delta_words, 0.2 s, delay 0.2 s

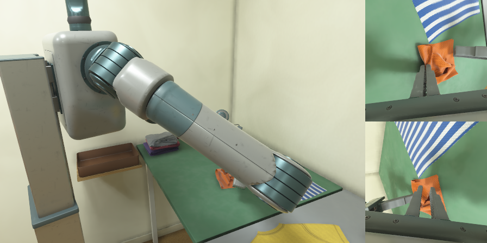R 231 598 941, 11 67 74, -30 73 -62, 20. L 193 615 1038, 5 87 -48, 8 -49 -87, 3. Base. Camera 1414, -1 33 94, 100 3 0

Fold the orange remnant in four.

R right 3 up 26 near 48 tipnear 6 ccw 6 tipright 4 open 10 L right 0 close 3 B500500500
